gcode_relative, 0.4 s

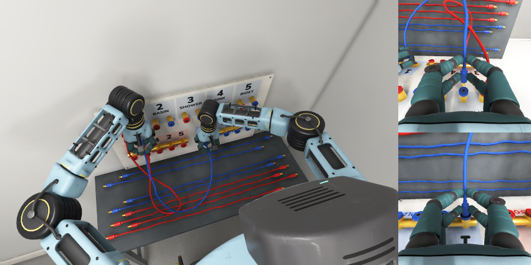R 533 -45 148, 0 0 -100, 2 100 0, 2, tips 19 -9 132, 19 10 131, -19 13 130, -19 -10 130. L 493 199 317, 1 0 -100, -3 100 0, 2, tips 19 9 132, 19 -9 132, -19 -13 131, -19 10 130. Base. Camera 53 144 970, 55 -17 -82, -29 -96 1

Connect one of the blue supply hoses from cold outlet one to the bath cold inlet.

T1 G91 G1 X-15.2 Y0.1 Z1.3 A0.0 B0.2 C0.0 S0.0
T2 G91 G1 X4.7 Y0.3 Z-2.1 A0.0 B0.2 C0.0 S0.5
M100 (base) 0.7 0.1 0.0
